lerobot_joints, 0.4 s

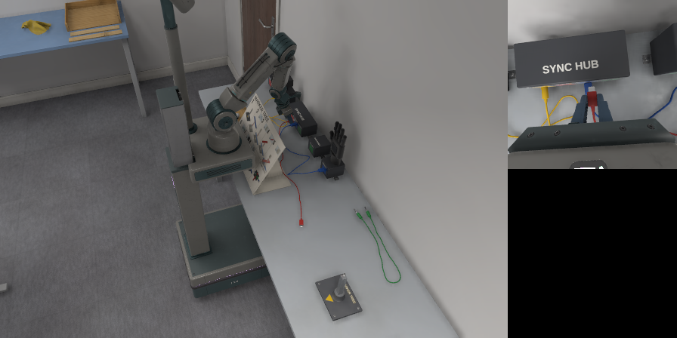R joints -2 44 29 129 -108 28 129, 469 176 76, 34 0 -94, -3 -100 -1, 17. Torso joints 602. Base. Camera -238 -1378 1465, 21 66 -72, 95 -32 -2
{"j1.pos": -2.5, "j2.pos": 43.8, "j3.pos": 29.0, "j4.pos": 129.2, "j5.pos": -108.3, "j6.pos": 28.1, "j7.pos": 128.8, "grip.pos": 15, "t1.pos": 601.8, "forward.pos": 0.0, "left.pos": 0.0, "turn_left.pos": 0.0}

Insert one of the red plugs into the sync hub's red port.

{"j1.pos": -3.9, "j2.pos": 45.4, "j3.pos": 29.3, "j4.pos": 127.9, "j5.pos": -107.8, "j6.pos": 29.3, "j7.pos": 129.3, "grip.pos": 0, "t1.pos": 601.7, "forward.pos": 0.1, "left.pos": 0.0, "turn_left.pos": 0.0}
